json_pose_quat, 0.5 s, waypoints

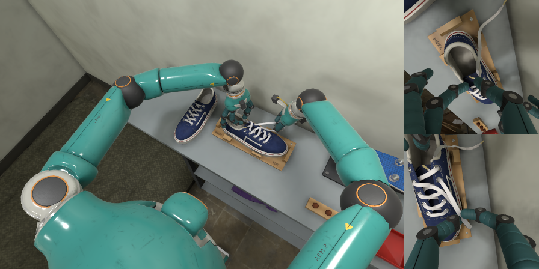R 605 -75 894, 16 27 -95, 99 -9 14, 15, tips 0 -17 146, 12 -8 133, -12 37 146. L 542 48 907, 1 -19 -98, 87 -49 10, 37, tips 0 12 145, 12 -72 146, -12 -11 147. Base. Camera 144 -131 1693, 31 31 -90, 54 -84 -10
{"right": {"position": [0.605, -0.075, 0.894], "rotation": [0.043, -0.722, -0.673, -0.151], "gripper": 0.015, "thumb": [0.000, -0.017, 0.146], "index": [0.012, -0.008, 0.133], "middle": [-0.012, 0.037, 0.146]}, "left": {"position": [0.542, 0.048, 0.907], "rotation": [0.085, 0.861, 0.500, -0.046], "gripper": 0.037, "thumb": [0.000, 0.012, 0.145], "index": [0.012, -0.072, 0.146], "middle": [-0.012, -0.011, 0.147]}, "base": [0.000, 0.000, 0.000]}

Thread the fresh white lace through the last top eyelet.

{"right": {"position": [0.604, -0.076, 0.895], "rotation": [0.041, -0.725, -0.671, -0.149], "gripper": 0.014, "thumb": [0.000, -0.016, 0.145], "middle": [-0.012, 0.038, 0.146]}, "left": {"position": [0.542, 0.047, 0.903], "rotation": [0.086, 0.864, 0.495, -0.044], "index": [0.012, -0.073, 0.146]}}
